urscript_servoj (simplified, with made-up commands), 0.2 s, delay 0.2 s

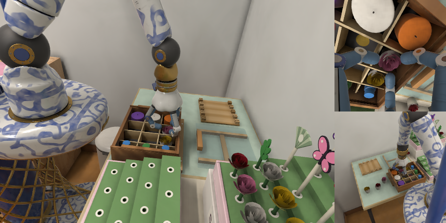R joints -32 28 -26 130 31 22 -19, 428 56 843, 10 0 -99, 99 0 10, 38, tips 0 -28 132, 23 13 132, -24 13 133. Torso joints 523. Base. Camera 441 -452 1247, -3 83 -55, 99 9 8
servoj([-0.5635, 0.4910, -0.4552, 2.2611, 0.5377, 0.3816, -0.3325])
rq_move(186)
set_thumb([0.000, -0.028, 0.132])
set_index([0.023, 0.013, 0.132])
set_middle([-0.024, 0.013, 0.133])
set_torso([0.523])
set_base([0.000, 0.000, 0.0000])

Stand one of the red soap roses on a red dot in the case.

servoj([-0.7110, 0.4281, -0.5905, 2.2523, 0.4961, 0.4780, -0.2304])
rq_move(175)
set_thumb([0.000, -0.031, 0.132])
set_index([0.026, 0.015, 0.132])
set_middle([-0.027, 0.015, 0.133])
set_base([0.000, 0.000, 0.0001])
